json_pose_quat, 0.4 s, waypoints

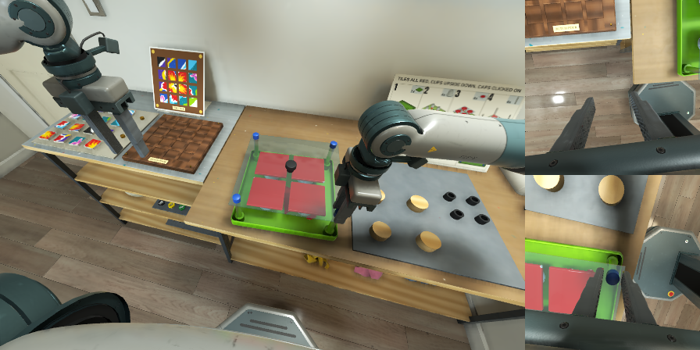R 422 -135 129, 0 0 -100, -100 0 0, 31. L 431 389 257, 0 0 -100, 0 -100 0, 60. Base. Camera 131 14 587, 64 11 -76, 17 -99 0
{"right": {"position": [0.422, -0.135, 0.129], "rotation": [0.001, 0.706, -0.708, -0.001], "gripper": 0.031}, "left": {"position": [0.431, 0.389, 0.257], "rotation": [0.001, 1.000, -0.001, 0.001], "gripper": 0.060}, "base": [0.000, 0.000, 0.000]}

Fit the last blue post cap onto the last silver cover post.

{"right": {"position": [0.422, -0.136, 0.142]}}
